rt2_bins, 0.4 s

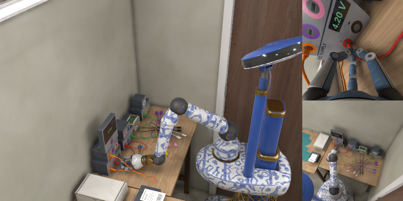R 657 154 866, 91 -10 -39, -39 4 -92, 0, tips 0 -5 148, 2 3 146, -8 5 148. Base. Camera 140 1453 2189, 20 -82 -54, -98 -21 -4

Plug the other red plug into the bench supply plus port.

0 133 127 130 128 128 128 230 128 120 135 137 133 138 119 133 139 128 128 128
